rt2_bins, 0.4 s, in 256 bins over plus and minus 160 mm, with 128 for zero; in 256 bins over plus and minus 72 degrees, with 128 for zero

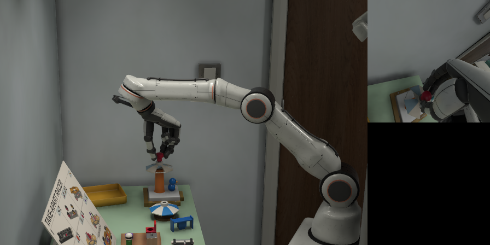R 700 -1 935, -1 1 -100, -33 -94 -1, 26, tips 21 42 176, 33 90 178, 9 89 178, -14 57 94, -30 55 84. Camera -198 1708 1581, 41 -87 -26, -90 -43 1

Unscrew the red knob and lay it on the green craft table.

0 127 128 127 128 127 166 212 128 128 128 128 129 128 128 128 128 128 128 128 128 128 128
